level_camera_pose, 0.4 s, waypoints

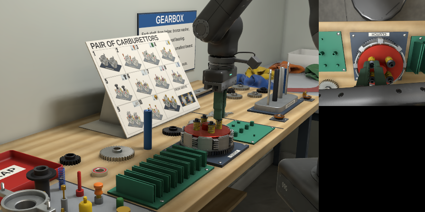R 159 300 1059, 0 100 0, -49 0 -87, 9. Base. Camera 394, 0 26 97, 100 -1 0
R540575515500600500451500413009 B500500500

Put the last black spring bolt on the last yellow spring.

R540575515500600500451500413024
